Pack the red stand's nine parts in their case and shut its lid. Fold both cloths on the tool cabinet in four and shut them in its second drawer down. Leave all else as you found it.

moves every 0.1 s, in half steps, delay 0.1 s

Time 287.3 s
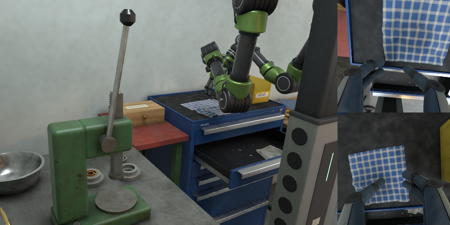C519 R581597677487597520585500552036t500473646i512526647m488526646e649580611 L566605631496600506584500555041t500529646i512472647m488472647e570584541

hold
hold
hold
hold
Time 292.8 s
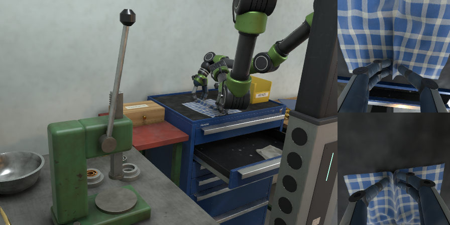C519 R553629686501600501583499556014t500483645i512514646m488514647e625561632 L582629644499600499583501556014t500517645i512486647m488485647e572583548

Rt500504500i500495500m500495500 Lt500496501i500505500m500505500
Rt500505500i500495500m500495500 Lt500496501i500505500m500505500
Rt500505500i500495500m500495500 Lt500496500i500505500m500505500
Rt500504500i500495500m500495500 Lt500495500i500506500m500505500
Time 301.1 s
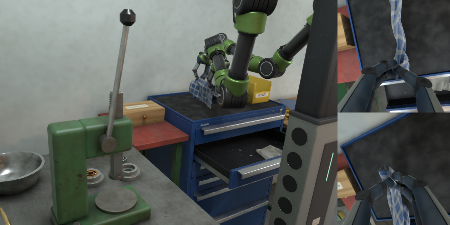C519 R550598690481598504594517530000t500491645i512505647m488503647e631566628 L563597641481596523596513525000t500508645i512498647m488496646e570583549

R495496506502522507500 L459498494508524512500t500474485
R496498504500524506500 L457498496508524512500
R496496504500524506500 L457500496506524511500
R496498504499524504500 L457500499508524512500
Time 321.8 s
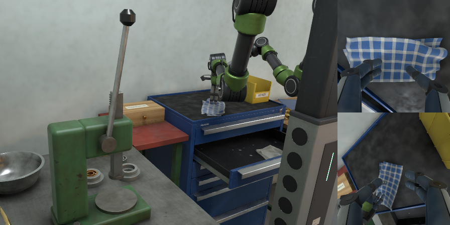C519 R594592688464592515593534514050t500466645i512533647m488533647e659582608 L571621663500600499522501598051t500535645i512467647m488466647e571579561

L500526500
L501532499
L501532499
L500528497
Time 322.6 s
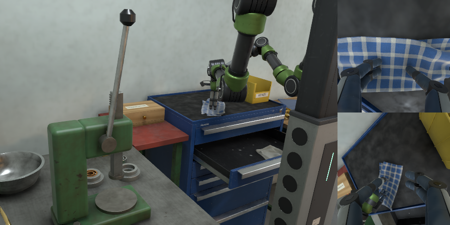C519 R594592688464592515593534514050t500466645i512533647m488533647e659582608 L571628663500600499522501598051t500535645i512467647m488466647e571579560

hold
Lt500495500i500505500m500505500
hold
Li500505500m500505500
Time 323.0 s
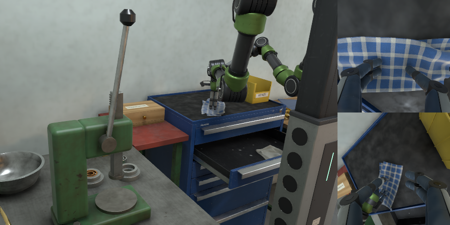C519 R594592687464592515593534514050t500466645i512533647m488533647e659582608 L571628663500600499522501598048t500533645i512468647m488468647e571579560

Lt500495500i500506500m500505500
Lt500495500i500506500m500505500
Li500506500m500505500
Lt500495500i500506500m500505500
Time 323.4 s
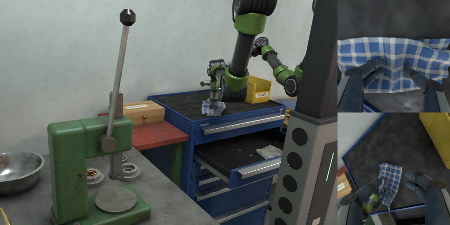C519 R594592687464592515593534514050t500466645i512533647m488533647e659582608 L571628663500600499522501598037t500528645i512474647m488473647e571579560

Lt500496500i500505500m500505500
Lt500496500i500505500m500505500
Lt500496500i500505500m500505500
Lt500496500i500505500m500505500
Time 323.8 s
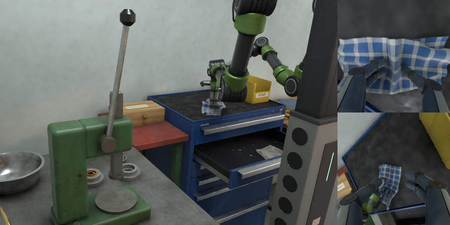C519 R594592687464592515593534514050t500466645i512533647m488533647e659582608 L571628663500600499522501598027t500523645i512480647m488479647e571579560

Lt500496500i500505500m500505500
Lt500496500i500505500m500505500
Lt500496500i500505500m500505500
Lt500496500i500505500m500505500
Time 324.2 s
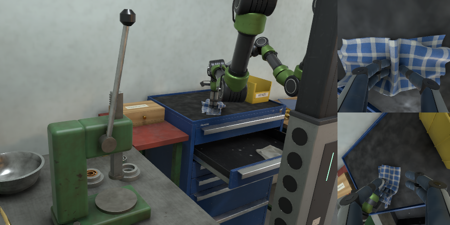C519 R594592687464592515593534514050t500466645i512533647m488533647e659582608 L571628663500600499522501598017t500519645i512485647m488484647e571579560

Lt500496500i500505500m500505500
Lt500496500i500505500m500505500
Lt500496500i500505500m500505500
Lt500496500i500505500m500505500
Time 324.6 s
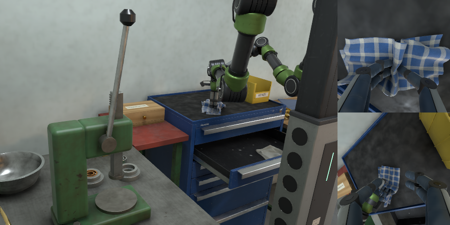C519 R594592687464592515593534514050t500466645i512533647m488533647e659582608 L571628663500600499522501598009t500515645i512490647m488488647e571579560

Lt500501500i500506500m500506500
Li500506499m500507499
Li500506499m500502499
Lt500494498i500504498m500505498
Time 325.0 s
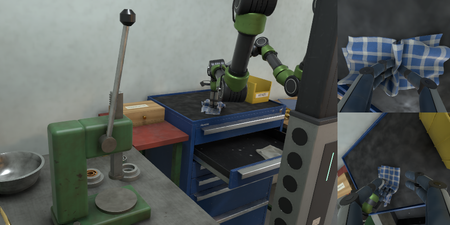C519 R594592687464592515593534514050t500466645i512533647m488533647e659582608 L571628663500600499522501598006t500517646i512495647m488492647e571579560

Lt500484494i500510495m500512495
Lt500476488i500516490m500519490
Lt500476487i500518490m500519490
hold
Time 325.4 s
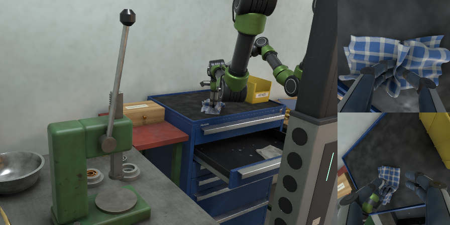C519 R594592688464592515593534514050t500466645i512533647m488533647e659582608 L571629663500600499522501598000t500512644i512497646m488495646e571579560

hold
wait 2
L500494497
L500484497
L500470497
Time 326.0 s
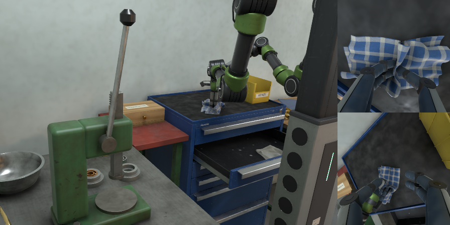C519 R594592688464592515593534514050t500466645i512533647m488533647e659582608 L571629663500600499522501598000t500512644i512497646m488495645e571579560

L500456497
L500450497
L499446499501500499500
L499446499
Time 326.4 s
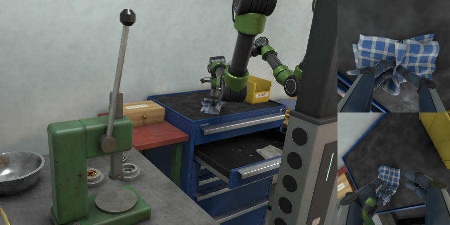C519 R594592688464592515593534514050t500466645i512533647m488533647e659582608 L571623663500600499522501598000t500512644i512497646m488495645e571579561

L499446499
L500446497
L500446497
L500446494501502501500
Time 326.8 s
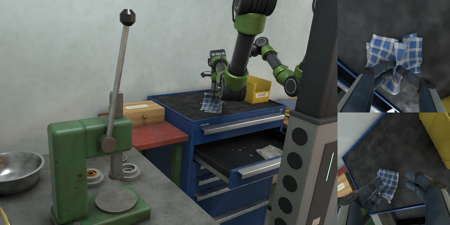C519 R594592688464592515593534514050t500466645i512533647m488533647e659582608 L571615663500600499522501598000t500512644i512497646m488495645e571579562

L500446494501504501500
L501446493503508503500
L501446493504510501500
L501448490504512501500
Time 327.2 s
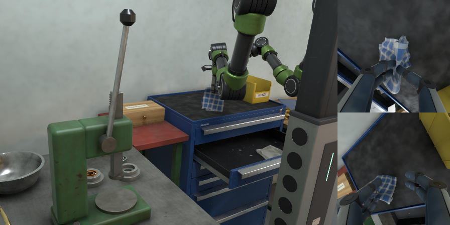C519 R594592688464592515593534514050t500466645i512533647m488533647e659582608 L571606663500600500523500597000t500512644i512497646m488495645e571578563

L501446490504512501500
L501446490503512503500
L501448490503512503500
L503456491503512503500
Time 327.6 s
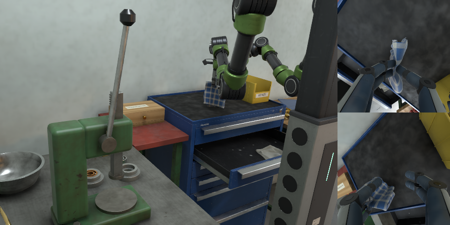C519 R594592688464592515593534514050t500466645i512533647m488533647e659582608 L571598662499600503530498595000t500512644i512497646m488495645e571578564

L501464493
L500476494501506501500
hold
hold
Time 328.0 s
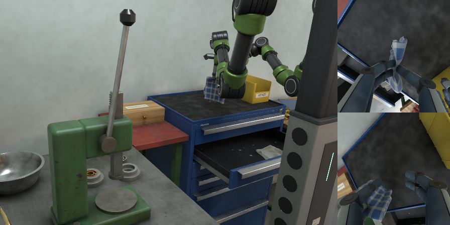C519 R594592688464592515593534514050t500466645i512533647m488533647e659582608 L571592661498600504535497594000t500512644i512497646m488495645e571577566

hold
hold
hold
hold
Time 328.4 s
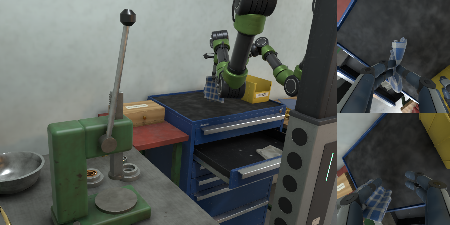C519 R594592688464592515593534514050t500466645i512533647m488533647e659582608 L571591661498600504535497593000t500512644i512497646m488495645e571577566

hold
hold
hold
B497499500
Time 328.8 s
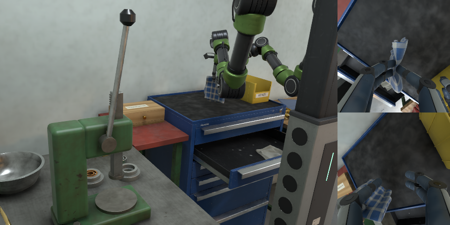C519 R594592688464592515593534514050t500466645i512533647m488533647e659582608 L571591661498600504535497593000t500512644i512497646m488495645e571577566

B487495500
B474490500
B462485500
B453482500
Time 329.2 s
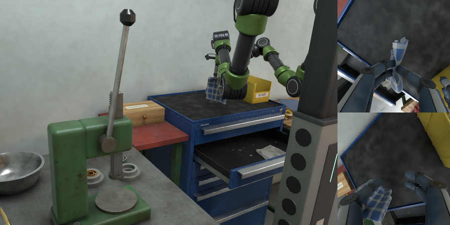C519 R598593685465592514593533514050t500466645i512533647m488533647e664582604 L574592658498600504535497594000t500512644i512497646m488495645e576577562

B447480500
B445479500
B447479500
B452481501
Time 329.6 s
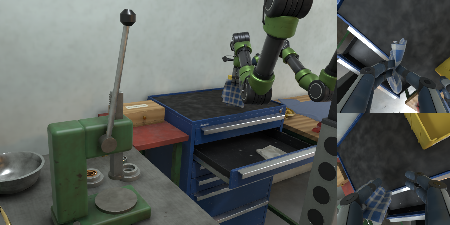C519 R619592668464592515593534514050t500466645i512533647m488533647e683582589 L595591641497600504535497593000t500512644i512497646m488495645e595577547

B461485501
B472490500
B485495499
hold
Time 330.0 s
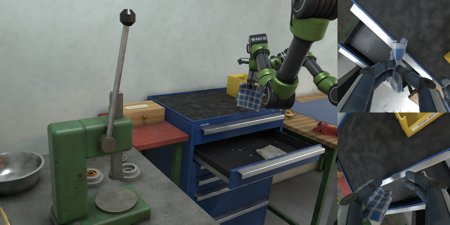C519 R634592657464592515593534514050t500466645i512533647m488533647e697582578 L610591630497600504535497594000t500512644i512497646m488495645e609577536

hold
hold
hold
hold
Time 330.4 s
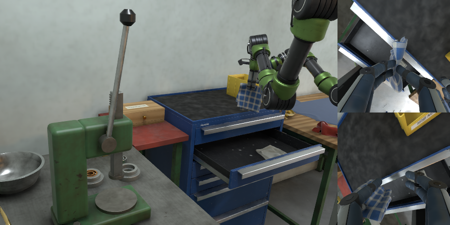C519 R633593657464592515593534514050t500466645i512533647m488533647e698582577 L609592631498600504535497594000t500512644i512497646m488495645e610577535

hold
hold
hold
hold
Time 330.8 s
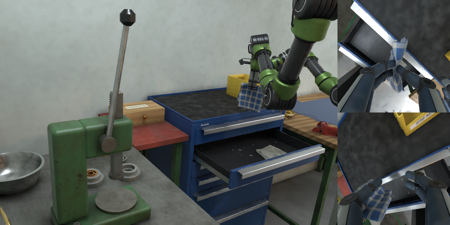C519 R634592656464592515593534514050t500466645i512533647m488533647e698582577 L611591630497600504535497593000t500512644i512497646m488495645e610577535

hold
L500498497
hold
hold
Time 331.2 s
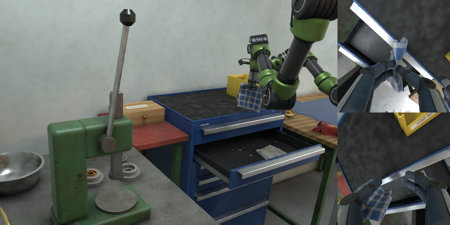C519 R634593657464592515593534514050t500466645i512533647m488533647e698582577 L610591630498600504535497594000t500512644i512497646m488495645e610577535

hold
hold
hold
R505500491503498500500t500508500i500491500m500492500 L502502489501506501500
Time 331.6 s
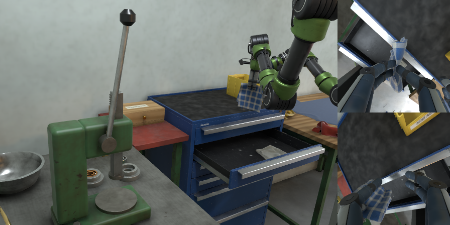C519 R634592657464592515593534514050t500466645i512533647m488533647e698582577 L611591630498600504535497593000t500512644i512497646m488495645e610577535

R511502483504496498500t500512500i500488500m500488500 L509506478504512504500
R522504471507494498500t500512500i500488500m500488500 L516510463507520507500
R528506464511492497500t500512500i500488500m500488500 L521514451509526508500
R532508459513490498500t500512500i500488500m500488500 L525518444509530511500
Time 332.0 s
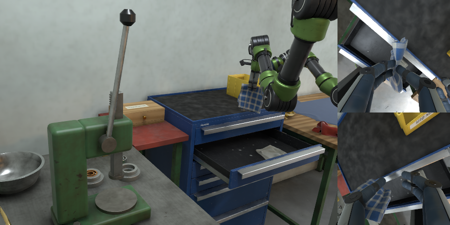C519 R635593655464592516593533516031t500476645i512523647m488523647e699583575 L611592628496600506540496591000t500512644i512497646m488495645e611579532

R532510456514488497500t500503499i500497499m500498499 L525522441510532512500
R532512456513488495500t500511496i500491497m500491497 L523528445510534512500
R531512458513488495500t500503500i500498500m500497500 L519534450509534511500
R531514458513488495500t500510497i500492498m500492498 L517540455506532508500
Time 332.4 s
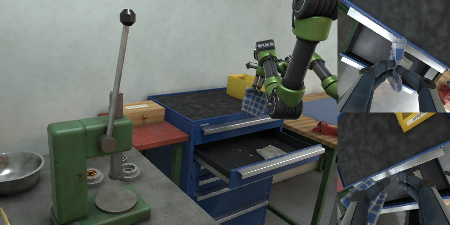C519 R640595649465591520592530524012t500485644i512514646m488515646e703584567 L615596619491599513556494583000t500512644i512497646m488495645e612582521

R529514456513488495500t500515493i500487495m500488495 L515546460503528506500
R529514456513488495500t500498501i500500501m500501501 L511552467500526503500
R528516455513488495500t500502500i500497500m500497500 L509560473497524503500
R525518455513490495500t500492505i500504503m500504503 L505566477496524502500
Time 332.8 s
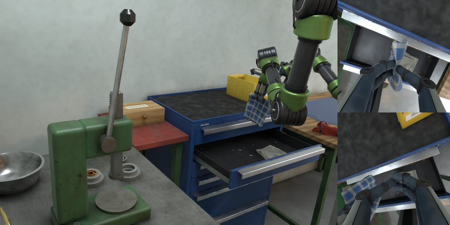C519 R645597642466591525591526532000t500496641i512506644m488506643e705585559 L617603613490598517569495572000t500512644i512497646m488495645e612584512

R522520455511490494500t500500501i500499500m500499500 L505572480496522502500
R520520455510492493500t500495503i500503502m500503502 L504574481496522502500
R518522454508492491500t500497501m500502501 L504576484496522502500
R517524453508492491500i500502501 L502576486496518502500
